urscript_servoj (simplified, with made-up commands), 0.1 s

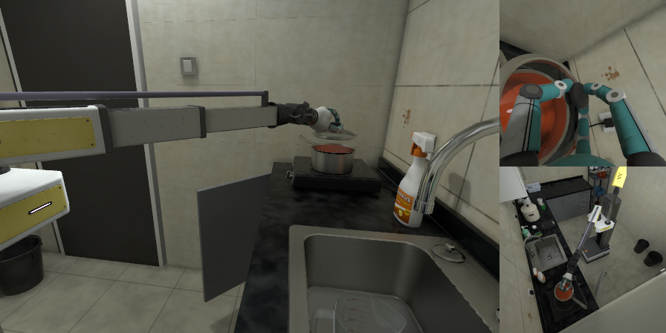R joints -45 195 230 1 -11 61, 838 776 1057, 70 69 -20, 68 -56 47, 22, tips 0 -25 145, 7 4 146, -20 14 145. Torso joints 626. Camera 653 -273 1192, -15 94 -31, 99 16 0
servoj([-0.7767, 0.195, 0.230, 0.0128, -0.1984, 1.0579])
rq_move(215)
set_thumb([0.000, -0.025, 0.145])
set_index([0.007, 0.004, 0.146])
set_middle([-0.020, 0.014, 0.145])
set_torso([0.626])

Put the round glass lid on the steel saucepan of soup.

rq_move(242)
set_thumb([0.000, 0.002, 0.131])
set_index([-0.028, -0.015, 0.112])
set_middle([0.016, -0.003, 0.120])
set_torso([0.598])
